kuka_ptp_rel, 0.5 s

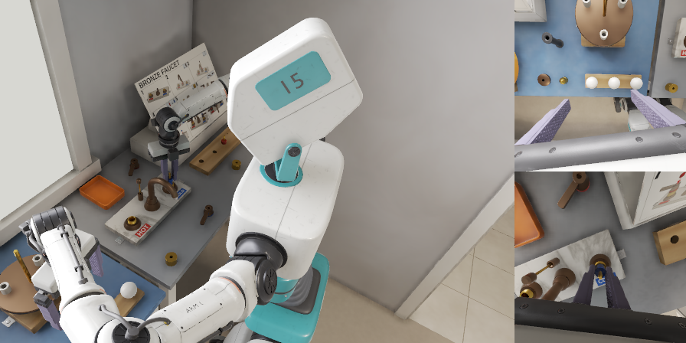R joints 100 41 -115 98 -84 71 -86, 476 -213 80, 0 0 -100, -64 -77 0, 21. L joints -32 121 35 111 114 -80 37, 404 338 231, 0 0 -100, 0 -100 0, 128. Torso joints 354. Base. Camera -2 649 1087, 14 -71 -69, -94 -32 14

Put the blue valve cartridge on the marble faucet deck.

R: PTP_REL {A1 -1.84, A2 -0.48, A3 -0.53, A4 -0.77, A5 -1.29, A6 -1.58, A7 0.13}
R: GRIP(0.0)
L: PTP_REL {A1 -0.08, A2 0.07, A3 0.02, A4 -0.07, A5 0.03, A6 0.03, A7 -0.03}
